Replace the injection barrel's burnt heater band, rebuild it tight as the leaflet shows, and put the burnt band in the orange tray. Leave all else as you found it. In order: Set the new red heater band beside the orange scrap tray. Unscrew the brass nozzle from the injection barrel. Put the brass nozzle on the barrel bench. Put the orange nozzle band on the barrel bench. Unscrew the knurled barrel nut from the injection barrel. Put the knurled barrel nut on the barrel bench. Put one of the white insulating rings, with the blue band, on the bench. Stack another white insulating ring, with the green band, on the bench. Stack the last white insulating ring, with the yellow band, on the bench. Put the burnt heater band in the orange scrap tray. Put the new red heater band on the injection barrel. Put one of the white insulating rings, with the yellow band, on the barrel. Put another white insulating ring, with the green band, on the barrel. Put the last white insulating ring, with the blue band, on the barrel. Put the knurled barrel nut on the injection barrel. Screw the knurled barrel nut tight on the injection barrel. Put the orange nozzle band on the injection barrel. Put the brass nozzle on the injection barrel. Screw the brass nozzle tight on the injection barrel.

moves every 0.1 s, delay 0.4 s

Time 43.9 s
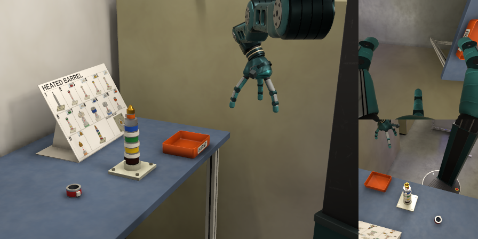C519 R565608622500600500436500577148t500416653i573542653m427542653e558530572

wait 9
R498499500500499500500
R491495503500496501500t500506500i495497500m505497500
R481490506501492501500t500512500i490494500m510494500
R469484509502486502500t500511500i490494500m510494500
R458478511502481503500t500509500i491495500m509495500
R447474511502476504500t500506500i491495500m509495500
R439472509502473504500t500505500i491495500m509495500
R434471505502471504500t500505500i491495500m509495500
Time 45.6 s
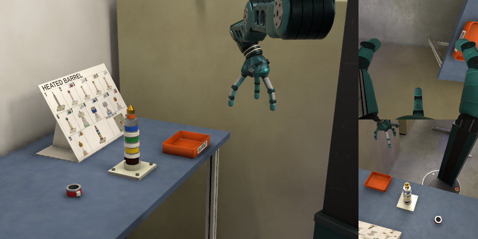C519 R562606623499600500432499573138t500422653i567539653m433539653e556530572

R436474501501472503500t500507500i491495500m509495500e465495492
R447479498501476503500t500508500i490494500m510494500e470515490
R459485496501481502500t500508500i490494500m510494500e479522492
R466487496501484502500t500508500i490494500m510494500
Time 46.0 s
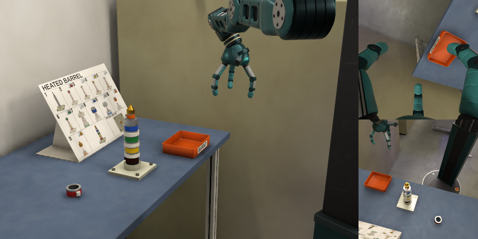C519 R542596627494600502412493547113t500433653i555532653m445532653e544525571

R466489494500483502500t500508500i490494500m510494500
R454485490500477502500t500508500i495497500m505497500
R441483484501471502500t500510500i495497500m505497500
R433483478501467502500t500512500
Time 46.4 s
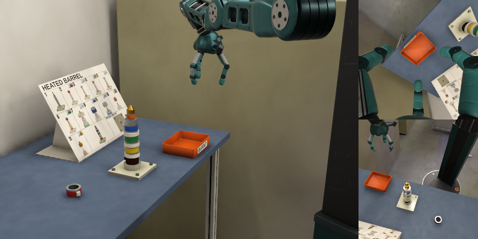C519 R519587626490599500402490514090t500442653i544525653m456525653e532527567

R433486474500465502500t500504499i494496498m506496498
R435490470500463502500t500515496i478487492m522487492
R437494467501462502500t500502500i498499500m502499500
R439500464502460501500t500513497i489494496m511494496
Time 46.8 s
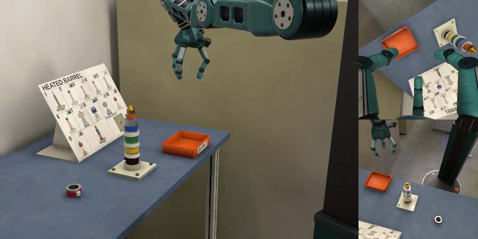C519 R501581622487599497402487483070t500453653i535520653m465520653e522526562

R441504462502459500500t500497501i511506503m489506503
R443512459502459500500t500497501
R446517458503459501500t500494502
R450524456503459501500
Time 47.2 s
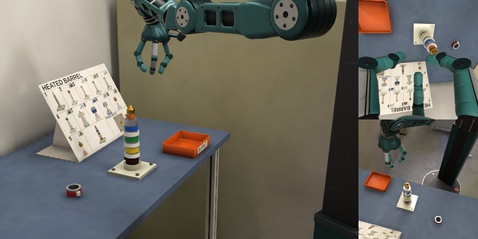C519 R474577609489599491424485436039t500466651i521512649m479512649e508529553

R454529456504459501500
R458535456504461502500
R461540456504462504500
R466544456504464505500
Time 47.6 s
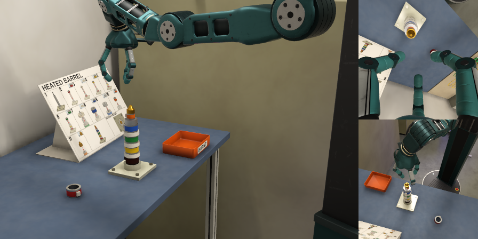C519 R451581593495599489472488405055t500464652i531518652m469518652e498537541

R471545457504468506500
R479542462504474506500
R485535469503479506500
R491526477501485505500
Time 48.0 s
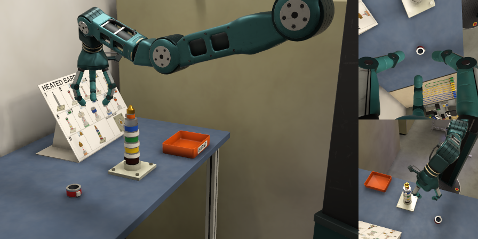C519 R433594574498600493528494404057t500463652i532518652m468518652e494551528

R494518485500491503500
R497510492500496502500
hold
hold
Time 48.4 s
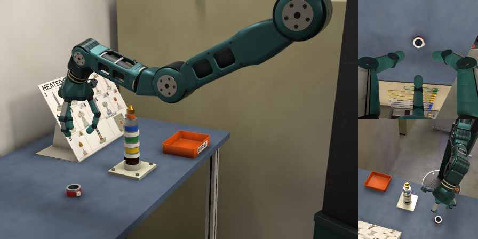C519 R423611559493600497563502423057t500463652i532518652m468518652e497566519

hold
R501502501500500500500
R500508500e500508500
R500516500e500517500
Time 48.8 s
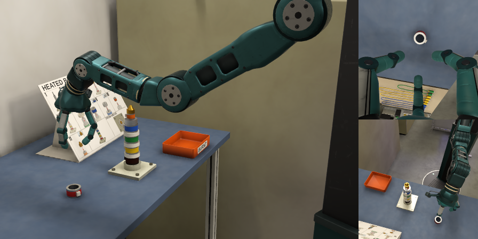C519 R422616554490599497570504428057t500463652i532518652m468518652e499569516

R500523500e500523500
R500527501e501524500
R500527500e501523500
R500524500e500522500
R500521500e500522500
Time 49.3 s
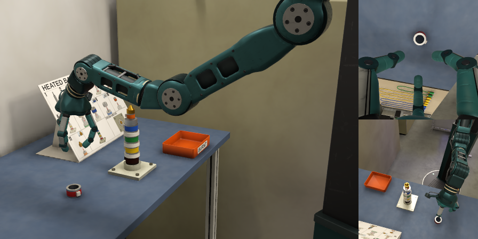C519 R422619554490599497570505428057t500463652i532518652m468518652e499573516

R500521500e500523500
R500523500e501524500
R500523500e500524500
R500519500e500523500
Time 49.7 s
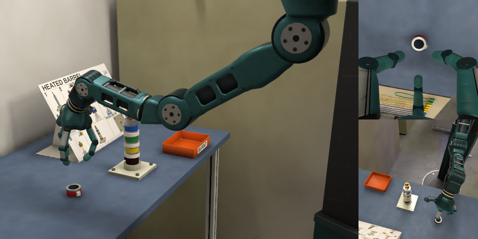C519 R422630555490599497570504428057t500463652i532518652m468518652e499582516

R500511500e500517500
hold
hold
hold
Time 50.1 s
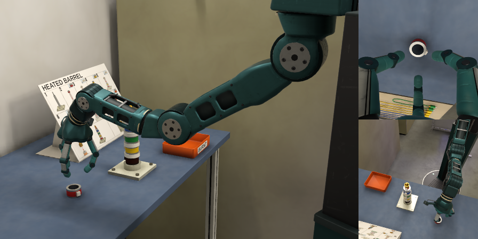C519 R422639555490599497570504428057t500463652i532518652m468518652e499592516

hold
hold
R498510503492491500500
R496519506485485501500
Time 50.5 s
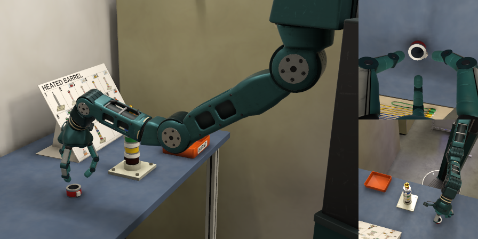C519 R422642555490599497570505428057t500463652i532518652m468518652e499596516

R497524507488488501500
R498526505
R499523501499499501500
R499516500
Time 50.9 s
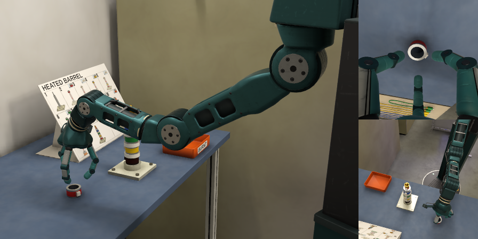C519 R421645555491599489575500434057t500463652i532518652m468518652e499594518

R500509499
hold
hold
hold
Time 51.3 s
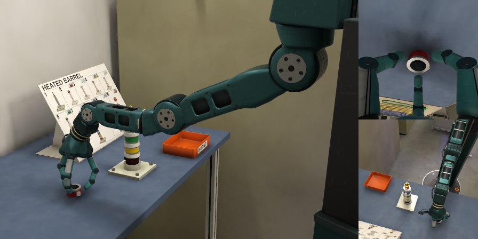C519 R420654556491598481580495440057t500463652i532518652m468518652e497587524

R500500500t500503500i498499500m502499500
Rt500508500i493496500m507496500
Rt500501500i499499500m501499500
Rt500505498i493496498m507496498
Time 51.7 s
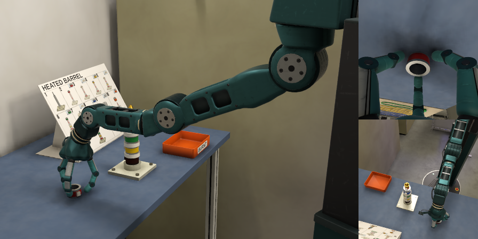C519 R420656556491598481580496440057t500463652i532518652m468518652e496586524

Rt500502500i499499500m501499500
Rt500504501i497498501m503498501
Rt500503501i498499501m502499501
Rt500503500i497498500m503498500
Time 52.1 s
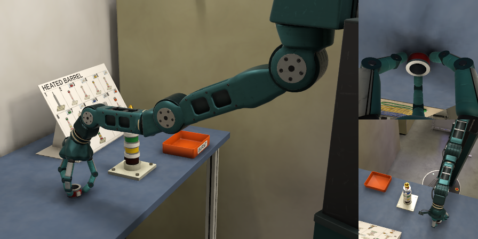C519 R420656556491598481580496440049t500467652i528516652m472516652e496586524

Rt500504498i495497498m505497498
Rt500508497i490494496m510494496
R500498500t500512495i485491493m515491493
R500489500i486492494m514492494
R501479498t500511496
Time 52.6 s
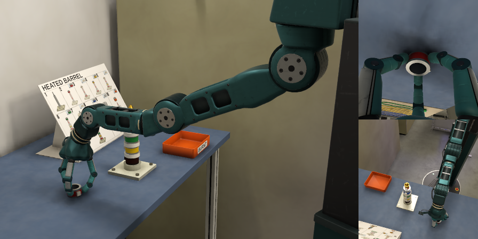C519 R420656556491598481580496440041t500471653i525515652m475515653e496586524

R507479489500503500500
R514484479500505500500
R518488473500507499500
R524490464500510499500
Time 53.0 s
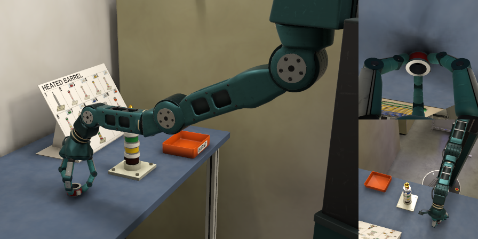C519 R420654556491598481580496440038t500473652i524514652m476514652e497587524

R531494453499512499500
R536496445499514500500
R537495443500515500500
R534496448500514499500
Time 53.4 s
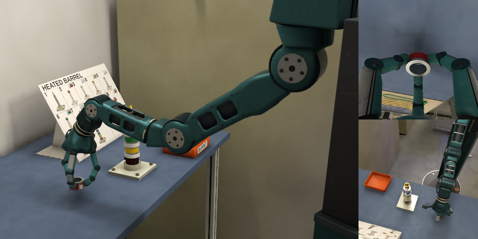C519 R425647549489598482576496435038t500473652i524514652m476514652e503599518

R528497457499511498500
R520498469499508499500
R513499479499505499500
R507499488499503499500
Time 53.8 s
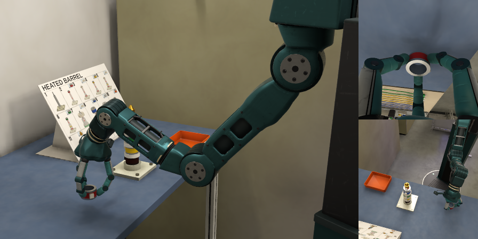C519 R438644529485598485562497421038t500473652i524514652m476514652e514615504

hold
hold
hold
hold
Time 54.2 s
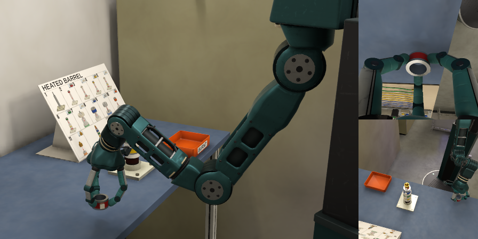C519 R448643515484598486551496414038t500473652i524514652m476514652e521621496

R500496500e500496500
R500490500e500490500
R500483500e500483500
R500478500e500479500
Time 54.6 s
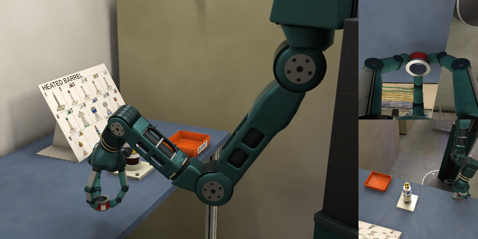C519 R448643514484598486550496414038t500473652i524514652m476514652e521621496

R501473500e498476500
R500472500e498476500
R500475500e499477500
R500477500e500478500
